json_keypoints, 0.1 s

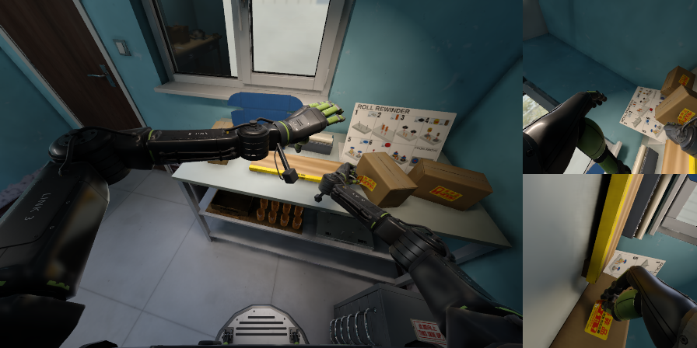R 620 -417 66, 2 -93 -38, 100 4 -4, 0, tips 15 38 125, 24 49 125, 6 50 126, -10 41 61, -21 40 55. L 527 -164 355, 59 -50 -64, -13 72 -68, 96, tips 15 23 117, 21 -117 118, 4 -117 119, -13 -118 115, -28 -115 95. Base. Head 0 46. Camera 105 -1 632, 69 0 -72, 0 -100 0
{"right": {"points": [617.2, -305.6, 110.9, 609.7, -417.0, 65.9, 629.7, -416.3, 65.2], "thumb": [15.0, 37.6, 124.6], "index": [23.9, 49.3, 125.4], "middle": [6.1, 49.7, 125.5], "ring": [-9.6, 41.2, 61.0], "little": [-21.3, 40.3, 55.4]}, "left": {"points": [456.7, -104.5, 431.4, 519.6, -122.3, 315.3, 535.0, -205.8, 394.3], "thumb": [14.8, 23.2, 116.9], "index": [21.1, -116.6, 117.6], "middle": [3.9, -117.0, 118.8], "ring": [-12.6, -118.1, 115.0], "little": [-28.3, -114.6, 94.7]}, "base": [0.0, 0.0, 0.000], "head": [-0.001, 0.799]}

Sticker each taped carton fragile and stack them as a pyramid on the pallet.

{"right": {"points": [607.4, -316.9, 111.7, 612.0, -427.8, 65.0, 631.8, -424.9, 64.3], "thumb": [15.8, 42.2, 123.4], "index": [23.2, 47.0, 124.8], "middle": [6.0, 47.9, 124.6], "ring": [-9.7, 41.1, 61.4], "little": [-21.1, 40.3, 55.3]}, "left": {"points": [456.7, -104.9, 431.4, 519.6, -122.6, 315.2, 535.1, -206.1, 394.2], "thumb": [15.0, 23.2, 116.9], "index": [21.1, -116.8, 117.6], "middle": [3.9, -117.2, 118.7], "ring": [-12.7, -118.1, 115.0], "little": [-28.3, -114.7, 94.6]}}
